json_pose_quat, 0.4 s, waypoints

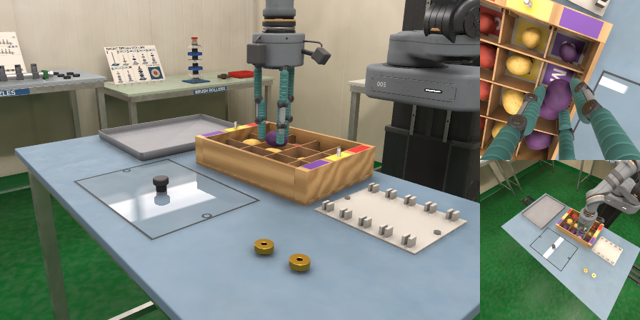R 494 -42 114, 1 0 -100, 43 90 1, 42. Base. Camera 1074 563 336, -59 -74 -32, -78 63 0
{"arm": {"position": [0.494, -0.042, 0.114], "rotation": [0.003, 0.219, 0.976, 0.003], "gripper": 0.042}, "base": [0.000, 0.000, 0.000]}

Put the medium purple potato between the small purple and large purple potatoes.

{"arm": {"position": [0.493, -0.041, 0.081], "gripper": 0.033}}
